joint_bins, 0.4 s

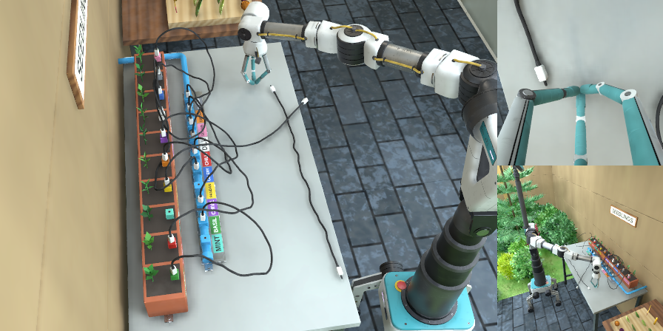R joints 79 44 -84 23 89 -80 2, 618 -671 832, 0 0 -100, 92 -40 0, 0, tips 0 -6 199, 7 2 200, -3 3 200. Torso joints 362. Base. Camera 652 889 2294, -1 -62 -78, -100 1 0

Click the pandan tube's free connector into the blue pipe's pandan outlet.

127 190 125 247 125 125 187 44 128 112 129 143 137 129 111 138 129 127 128 128 128
